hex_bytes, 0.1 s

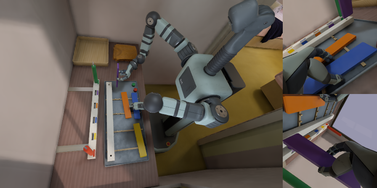R -24 753 590, -92 37 -11, 12 0 -99, 39, tips 13 12 105, 20 64 105, 6 64 105, -9 36 47. L 131 911 448, -6 93 37, 99 1 15, 51, tips 13 -7 105, 20 -71 105, 5 -71 105, -9 -34 55. Base. Camera 1727, 16 84 51, 98 -19 0

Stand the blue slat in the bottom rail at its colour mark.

800800800800800800B1F8008008008008008008008008008008008008018018298008008005D4800800800800800800800800800800800800800800800
